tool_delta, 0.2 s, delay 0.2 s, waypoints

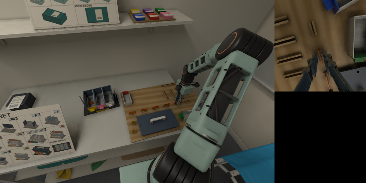R 305 694 548, 0 100 0, 26 0 -97, 20. Base. Head -12 47. Camera 741, 0 73 68, 100 0 0

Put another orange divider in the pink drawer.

R500500500499500500480 B500500500
